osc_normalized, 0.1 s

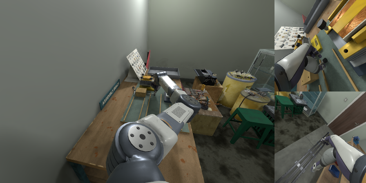R 625 1 272, 0 0 -100, 100 0 0, 96, tips 15 -12 123, 21 106 124, 4 106 125, -13 107 122, -28 104 102. L 307 881 46, -22 10 -97, -31 -95 -3, 16, tips 15 -25 124, 15 -68 125, 6 -44 74, -10 -40 66, -21 -39 59. Base. Head 83 31. Camera 61 89 551, 10 85 -52, 99 -12 0

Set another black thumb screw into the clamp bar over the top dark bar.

[0.000, 0.000, 0.000, 0.000, 0.000, 0.000, -1.00, 0.000, 0.000, 0.000, 0.000, 0.000, 0.000, 0.000, 0.000, 0.000, 0.000, 0.000, 0.000, 0.000, 0.000, 0.000, 0.003, 0.002, -0.018, 0.000, 0.000, 0.000, 0.66, 0.000, 0.000, 0.000, 0.000, 0.000, 0.000, 0.000, 0.000, 0.000, 0.000, 0.000, 0.000, 0.000, 0.000, 0.000, 0.000, 0.000, 0.000, 0.000, 0.000]
